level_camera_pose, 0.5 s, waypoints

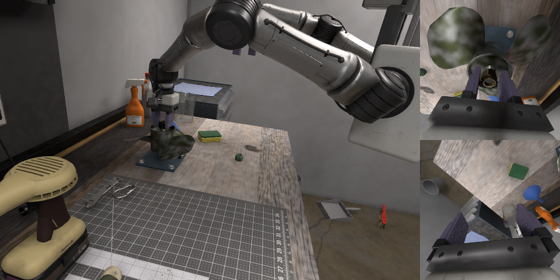R 156 59 1157, 0 100 0, -72 0 -69, 94. L -135 293 822, 0 100 0, -95 0 31, 36. Camera 438, 4 38 92, 100 -9 0
R539515539500600500428500431094 L466573455500600500405500531036

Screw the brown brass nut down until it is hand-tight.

L466573455500600500428500431036
